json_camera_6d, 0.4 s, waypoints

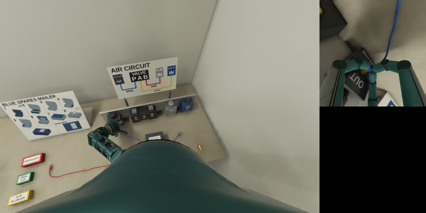R -313 150 888, -10 12 99, -75 65 -16, 10, tips 0 -15 138, 8 5 132, -13 7 139. Base. Camera 1673, 0 -53 -85
{"arm": {"position": [-0.313, 0.150, 0.888], "rotation": [0.659, 0.752, -0.028, -0.745, 0.648, -0.157], "gripper": 0.010, "thumb": [0.000, -0.015, 0.138], "index": [0.008, 0.005, 0.132], "middle": [-0.013, 0.007, 0.139]}, "base": [0.000, 0.000, 0.000]}

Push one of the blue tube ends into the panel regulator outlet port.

{"arm": {"position": [-0.315, 0.142, 0.893], "rotation": [0.656, 0.755, 0.013, -0.747, 0.652, -0.131], "gripper": 0.000, "thumb": [0.000, -0.008, 0.133], "index": [0.006, 0.004, 0.132], "middle": [-0.005, 0.003, 0.132]}, "base": [0.000, 0.000, 0.001]}
